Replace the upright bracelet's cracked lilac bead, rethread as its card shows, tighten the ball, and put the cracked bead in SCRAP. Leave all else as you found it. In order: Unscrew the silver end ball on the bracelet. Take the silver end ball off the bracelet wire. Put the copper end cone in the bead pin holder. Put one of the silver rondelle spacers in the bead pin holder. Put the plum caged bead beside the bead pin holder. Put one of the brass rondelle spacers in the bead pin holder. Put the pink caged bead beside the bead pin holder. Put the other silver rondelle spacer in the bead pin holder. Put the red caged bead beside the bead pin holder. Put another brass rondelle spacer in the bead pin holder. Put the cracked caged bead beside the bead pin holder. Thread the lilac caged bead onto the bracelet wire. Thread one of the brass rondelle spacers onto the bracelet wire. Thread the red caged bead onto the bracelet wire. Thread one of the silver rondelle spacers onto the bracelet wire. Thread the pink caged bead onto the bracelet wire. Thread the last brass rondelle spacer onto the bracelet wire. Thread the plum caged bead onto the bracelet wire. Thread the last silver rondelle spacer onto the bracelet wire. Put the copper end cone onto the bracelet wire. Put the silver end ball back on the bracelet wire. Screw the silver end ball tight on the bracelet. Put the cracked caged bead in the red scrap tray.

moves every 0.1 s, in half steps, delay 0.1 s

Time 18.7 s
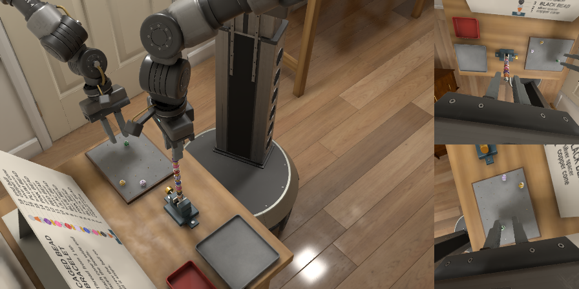C550 R436742454525591467421500439025e372644501 L477700410500600500459500591025e531600422

L500500500500618500500
L500500500500618500500e504500499
L500498502500616502500e505504497
L502500502500616500500e505504497
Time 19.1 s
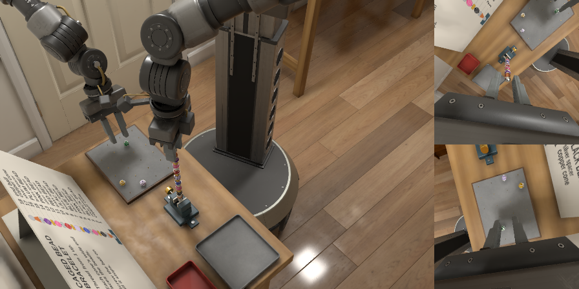C550 R436742454525591467421500439025e372644501 L477700410500600500540500592025e531600422

L502500500500612500500
L500500500500602500500
L500500500500578500500
L500500502500540500500
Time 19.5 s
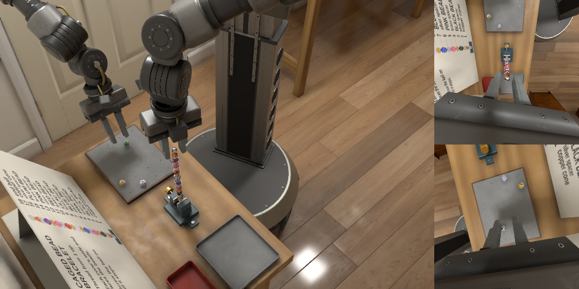C550 R436742454525591468421500439025e372644501 L477700410500600500593500537025e531599423

hold
hold
L500500498500498500475
hold
